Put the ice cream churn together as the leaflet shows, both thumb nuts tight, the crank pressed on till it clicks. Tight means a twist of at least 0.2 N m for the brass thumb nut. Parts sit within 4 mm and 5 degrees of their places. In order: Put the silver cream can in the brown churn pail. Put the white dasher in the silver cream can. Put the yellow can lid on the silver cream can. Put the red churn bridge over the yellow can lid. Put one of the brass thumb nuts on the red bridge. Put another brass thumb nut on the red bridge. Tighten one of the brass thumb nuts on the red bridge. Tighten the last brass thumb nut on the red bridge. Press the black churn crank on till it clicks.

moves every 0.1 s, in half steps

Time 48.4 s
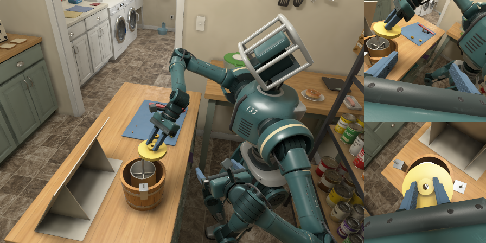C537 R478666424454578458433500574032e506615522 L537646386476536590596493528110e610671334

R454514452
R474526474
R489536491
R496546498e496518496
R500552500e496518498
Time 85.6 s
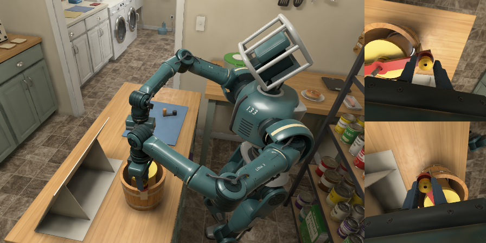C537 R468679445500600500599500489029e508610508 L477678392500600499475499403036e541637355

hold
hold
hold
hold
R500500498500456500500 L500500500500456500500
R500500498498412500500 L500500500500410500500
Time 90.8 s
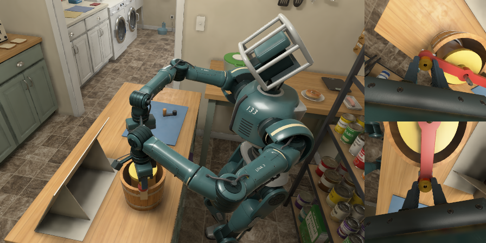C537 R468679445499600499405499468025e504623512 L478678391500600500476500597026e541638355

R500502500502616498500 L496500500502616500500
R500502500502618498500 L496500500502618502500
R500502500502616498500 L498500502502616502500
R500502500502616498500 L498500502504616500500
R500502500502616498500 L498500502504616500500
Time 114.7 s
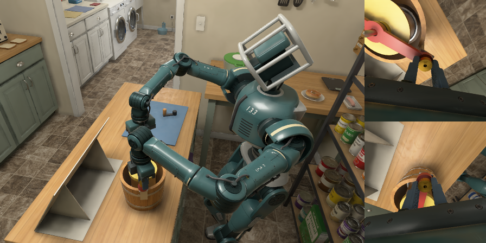C537 R468680445500600500586500551026e506614509 L477679391500600500543500410027e541638355

R500500502502546500500 L500500500500546500500
R500500500500520500500
hold
hold
R500500500500512500500 L500500500500512500500
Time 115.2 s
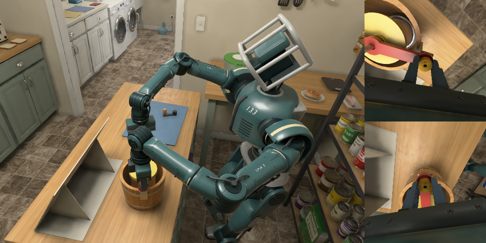C537 R468680445500600500594500533026e507614509 L477679391500600500525500403026e541638355

R500500500500522500500 L500500500500522500500
R500500500500518498500 L500500500500518500500
hold
hold
R500500500500512500500 L500500502500510500500
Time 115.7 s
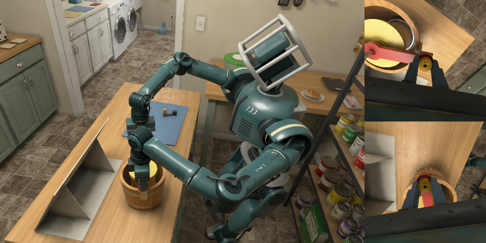C537 R468680445500600500597500523026e507613509 L477679391500600500515500401026e541638355

R500500500502520500500 L500500502500518500500
L500500500500516500500
R500500502500506500500
hold
hold
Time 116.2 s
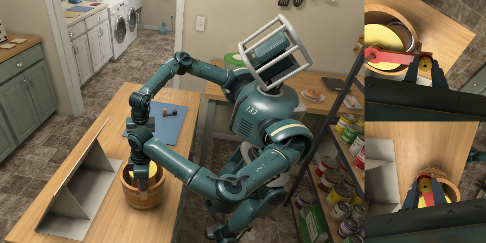C537 R468680445500600500599500514025e507613509 L477679391500600500506500400025e541638354

R500500502502508500500
R500500502502516500500
R502500500500514500500
R502500500500508498500
hold
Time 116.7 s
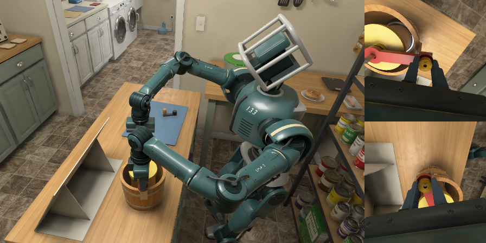C537 R468680445500600500600500506025e507613508 L477679391500600500506500400025e541638354

hold
R502500500500510500500
R502502500500518500500
R500500500500516498500
hold
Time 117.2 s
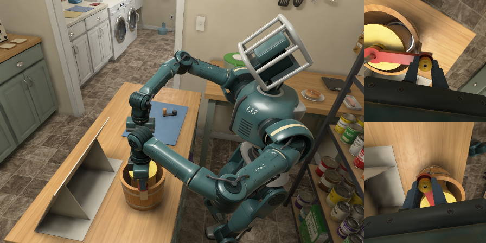C537 R468680445500600500600500499025e507612508 L477679391500600500506500400025e541638355

hold
R500500500500504500519 L500500502500502500519
hold
hold
hold
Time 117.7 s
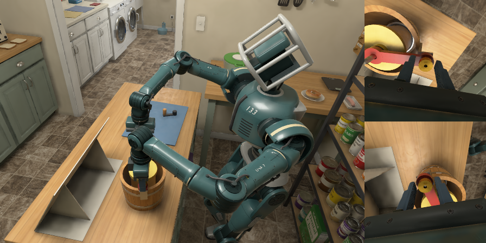C537 R468680445500600500600500497044e507612508 L477679392500600500505500400044e541638355

hold
hold
R502472504502498500500 L500474498
R503448514502494502503 L502448496500498500500
R512456549505488508500 L513438489501488506500e513466487
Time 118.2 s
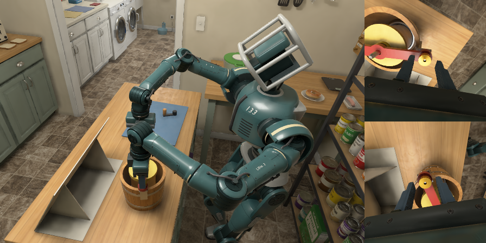C537 R469674447499600501600501499047e508610509 L478672391499600500506500400044e541635355

R522486588509480509500 L524448478501478512500
R526506608511478511500e519466597 L533466469500472518500
R526514610511476511500e525472596 L535484465500472518500
R528520610511476509500e526480594 L537492463500470518500
R526522610513478509500 L537492465502470518500
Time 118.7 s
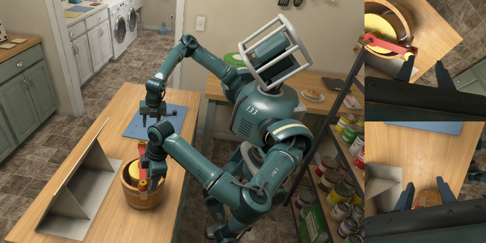C537 R476676475488599509597510520047e513602533 L487665383484599498531503405044e553633344

R526526610513478509500 L537492465502470520500
R526530606515478509500 L537492463500470518500
R525536604515478507500e526532588 L535490463500470518500
R523540604517478507500e522560594 L535490463500470518500
R523542604517478507500e529568596 L537490463500470518500
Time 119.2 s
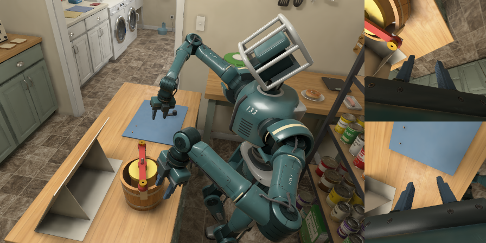C537 R482685503478596518590513541047e521608557 L496663373468594491555511417044e569634334

R523542602517480507500e538572591 L537490465500470518500
R525542602517480507500e550574588 L539490462500470518500
R525542604517480507500e562576585 L539492462500470518500
R525542602517480507500e573574580 L535490465500472518500
R525542602517480507500e582570569 L531492469501474516500
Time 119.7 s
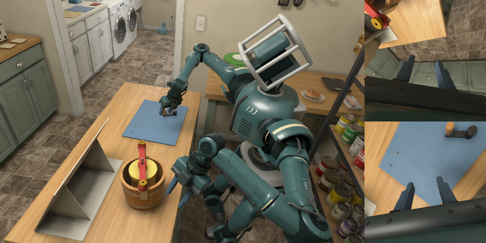C537 R489697529469591526580510559047e535627580 L506660363456588481572522434044e584635329

R523542600517480507500e596568566 L518496480501484508500
R523542602517480507500
R523544602517478507500
R523542600517478507500
R525540600517480507500
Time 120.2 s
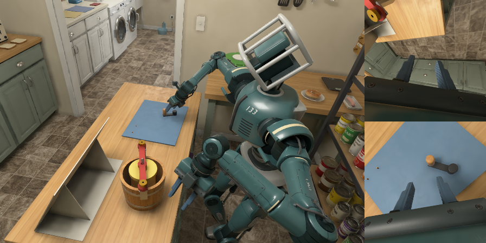C537 R495707553459586531568505573047e563642593 L507660362455587479574524437044e588635328

R523540598517480507500
R519532581513484507500
R513524557509488505500
R507512532506494501500
R503506514
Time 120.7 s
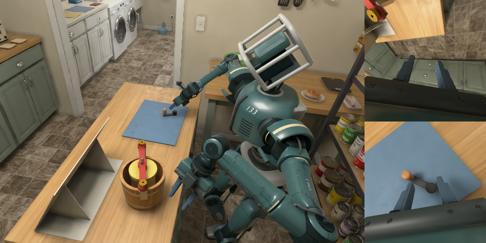C537 R500714572452580534557500582047e584645594 L507660362455587479574523437044e588635328

R500502502500500500500
R500500500
hold
hold
R504516502500498500500
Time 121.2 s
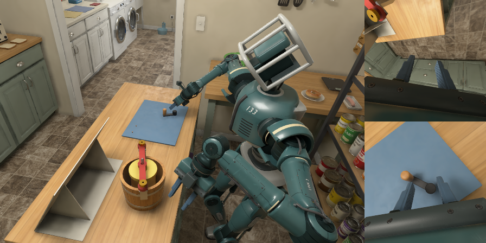C537 R500714572451581534557500582047e584645594 L507660362455587479574523437044e588635328

R506534503e492488503
R509542505e480484502
R504542504e476486502 L500500500
R502538502500500502500e472492501
R500532500e470490501
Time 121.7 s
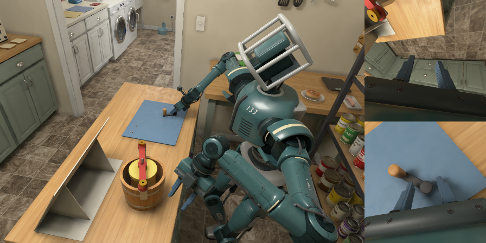C537 R501725573451580534556500583047e580642595 L507660362455587479574523437044e588635328

R502520498
hold
hold
R500500500500500500460
R498500500500500500460
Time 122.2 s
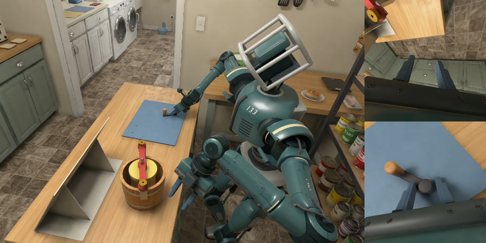C537 R502727573450580534556500583037e577641595 L507660362455587479574523437044e588635328

R498500500500500500460
hold
hold
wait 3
R502472500500498498500
R500442496500496498500
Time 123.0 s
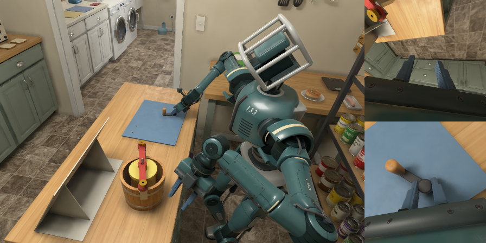C537 R501725573451580534556500583027e579641595 L507660362455587479574523437044e588635328

R488422475500490500500
R475422448500484502500
R463432425500478500500
R456444412500474500500
R453450406500472500500
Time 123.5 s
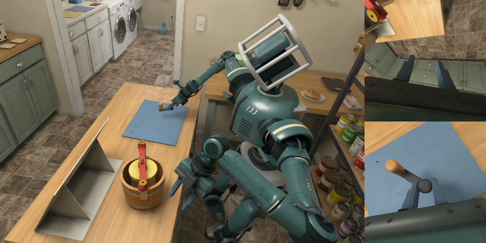C537 R496708561447580527545500589027e576641595 L507660362455587479574523437044e588635328

R455450406500474500500
R455450406500474500500
R455452406500474500500
R455452406500474500500
R455450406500474502500e415482469
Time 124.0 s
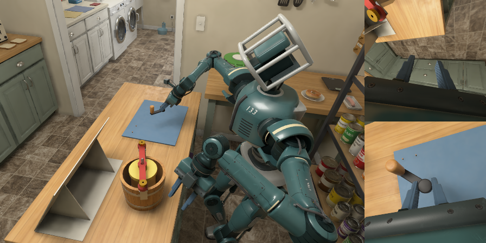C537 R482693534442581512520500598027e554640590 L507660362455587479574523437044e588635328

R455450406500472502500e418476463 Le504494500
R455450404498472500500e420474457
R459452403498472500500e425474452
R465452401498474500500
R471456398500474500500
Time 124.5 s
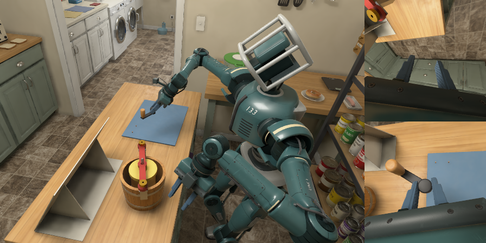C537 R471681508441580498496500600027e533633579 L507660362455587479574523437044e588635328

R474458394500472500500
R482462391500472500500
R488464391498472502500
R496468388498472502500e450474430
R502470387500472500500e453472428
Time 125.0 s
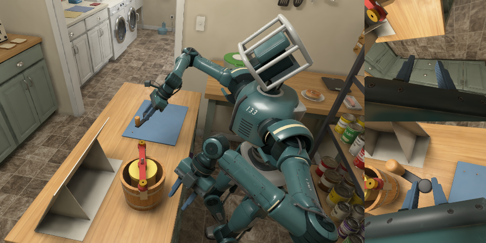C537 R467671480443580483471500596027e517627562 L507660362455587479574523437044e588635328

R508474389500472500500e459476425
R514478386498472500500
R518480386498474500500
R518478388500474500500
R518480388500474500500
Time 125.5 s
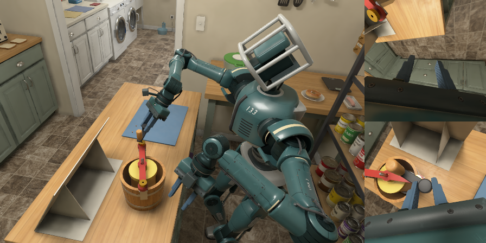C537 R470665450449581470449500586027e508622541 L507660362455587479574523437044e588635328

R518482388498474500500e480488415
R518486388498472500500e486488415
R519490394498472500500e491494420
R514510427498476500500e491514447
R507528465498484500500
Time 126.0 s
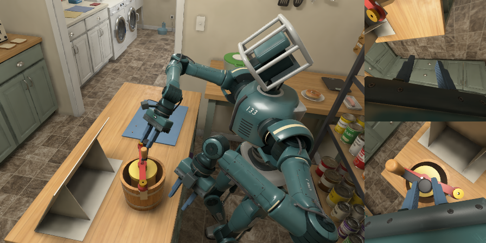C537 R475663423457581459430500572027e504621521 L507660362455587479574523437044e588635328

R501530490498490500500
R502520496500494500500
hold
R500504500
hold
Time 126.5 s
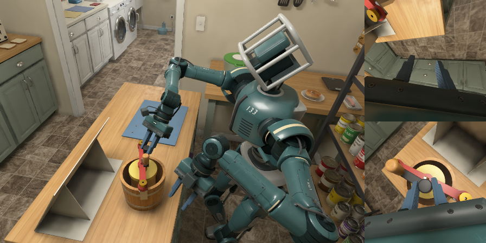C537 R475667422460580457427500568027e503624521 L507660362455587479574523437044e588635328

hold
hold
hold
R491502485500494500500
R479504470500490500500
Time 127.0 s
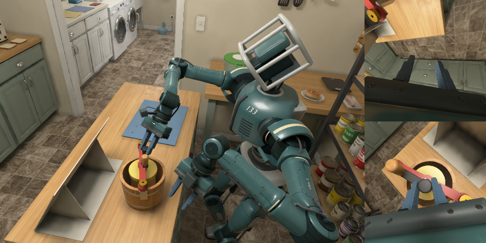C537 R474668420461581456425500566027e503625520 L507660362455587479574523437044e588635328

R481512472500492500500
R488516481498494500500
R495520492
R500524498
R500526500
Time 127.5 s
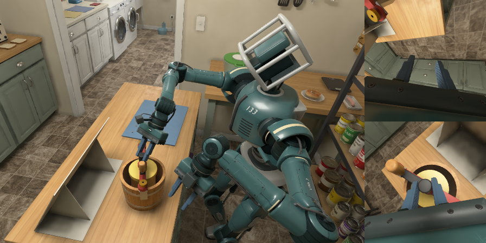C537 R472672417462580454423500564027e502628516 L507660362455587479574523437044e588635328

R500524500
R502518500
R502510500
hold
hold
hold
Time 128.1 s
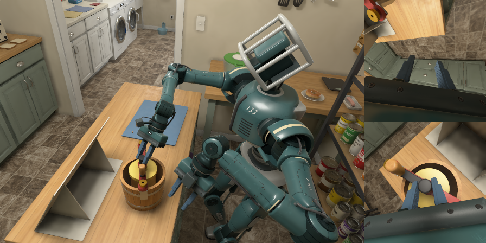C537 R471676417462580454423500564027e502630517 L507660362455587479574523437044e588635328

R502510498
R502520498
R502528500
R502536500
hold
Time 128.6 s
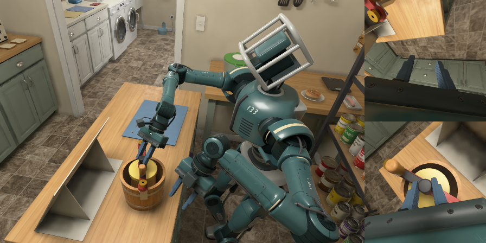C537 R471677417460579453423499564027e502631517 L508660362455587479574524437044e588635328

R502536498
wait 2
R502520498
R502506498
R502488498
R502472498
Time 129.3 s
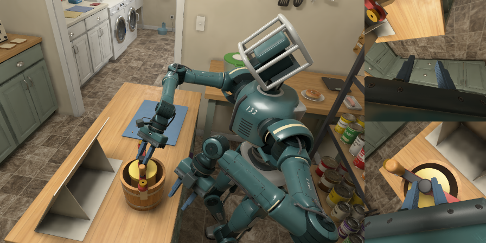C537 R471676417462580454423500564027e502631517 L507660362455587479574523437044e588635328

R502462498
R504466500
R502478498
R502486498
hold
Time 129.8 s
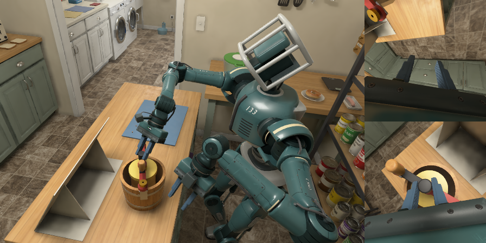C537 R471670417462581454423500564026e503628516 L507660362455587479574523437044e588635328

hold
R502508500
R502520500e500502500
R502530500e498510500
R502524498e498512500
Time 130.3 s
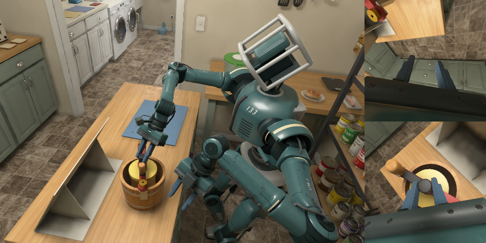C537 R471674417462580454423500564026e502629516 L507660362455587479574523437044e588635328

R502516498
R502510498
hold
hold
hold
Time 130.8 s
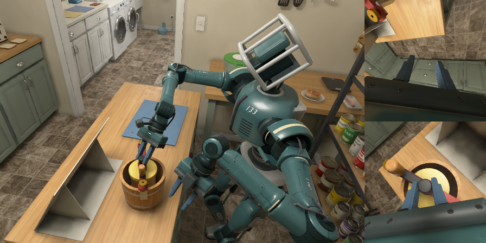C537 R471677417462580454423500564026e502630516 L507660362455587479574523437044e588635328

R502500500500500498521
hold
R500500500
hold
R500496500
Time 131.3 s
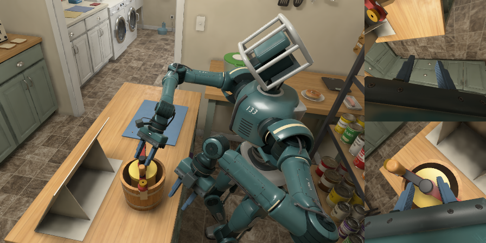C537 R472677416462580454423500564047e502630516 L507660362455587479574523437044e588635328

R500476500
R502452502
R509430507
R518422518
R537438537
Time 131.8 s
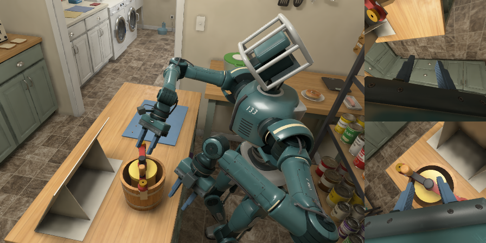C537 R474662419462580454423501564047e503624518 L507660362455587479574523437044e588635328

R555460553502500502500
R566476562
R566482562e515476559
R555486551
R539490537
